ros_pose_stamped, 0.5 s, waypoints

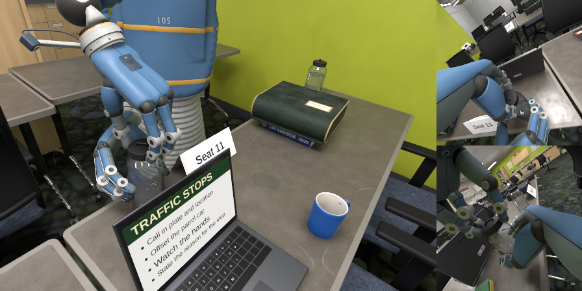R 828 -8 97, 64 63 -43, 70 -71 1, 78, tips 26 23 198, 36 127 200, 7 126 200, -22 124 194. L 831 -8 201, 0 0 -100, -52 -85 0, 56, tips 27 -35 198, 41 -116 199, 11 -118 199, -18 -65 101. Camera 1342 104 559, -82 11 -57, 9 99 7
right_pose: {position: {x: 0.8275, y: -0.0081, z: 0.0968}, orientation: {x: -0.781, y: -0.323, z: -0.495, w: 0.201}}
right_gripper: {position: 0.0780}
right_thumb: {thumb_x: 0.0265, thumb_y: 0.0228, thumb_z: 0.1980}
right_index: {index_x: 0.0364, index_y: 0.1269, index_z: 0.1998}
right_middle: {middle_x: 0.0071, middle_y: 0.1263, middle_z: 0.1999}
right_ring: {ring_x: -0.0217, ring_y: 0.1244, ring_z: 0.1937}
left_pose: {position: {x: 0.8310, y: -0.0080, z: 0.2015}, orientation: {x: -0.963, y: 0.270, z: 0.000, w: 0.001}}
left_gripper: {position: 0.0559}
left_thumb: {thumb_x: 0.0274, thumb_y: -0.0349, thumb_z: 0.1975}
left_index: {index_x: 0.0414, index_y: -0.1157, index_z: 0.1994}
left_middle: {middle_x: 0.0107, middle_y: -0.1176, middle_z: 0.1991}
left_ring: {ring_x: -0.0183, ring_y: -0.0647, ring_z: 0.1007}

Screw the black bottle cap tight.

right_pose: {position: {x: 0.8272, y: -0.0090, z: 0.0974}, orientation: {x: -0.778, y: -0.324, z: -0.497, w: 0.209}}
right_gripper: {position: 0.0629}
right_thumb: {thumb_x: 0.0279, thumb_y: 0.0538, thumb_z: 0.1930}
right_index: {index_x: 0.0359, index_y: 0.1089, index_z: 0.1977}
right_middle: {middle_x: 0.0071, middle_y: 0.1162, middle_z: 0.1974}
right_ring: {ring_x: -0.0218, ring_y: 0.1209, ring_z: 0.1928}
left_pose: {position: {x: 0.8290, y: -0.0075, z: 0.2017}, orientation: {x: -0.782, y: 0.624, z: -0.001, w: -0.004}}
left_gripper: {position: 0.0411}
left_thumb: {thumb_x: 0.0283, thumb_y: -0.0628, thumb_z: 0.1914}
left_index: {index_x: 0.0407, index_y: -0.1018, index_z: 0.1973}
left_middle: {middle_x: 0.0108, middle_y: -0.1018, middle_z: 0.1951}
left_ring: {ring_x: -0.0183, ring_y: -0.0665, ring_z: 0.0919}
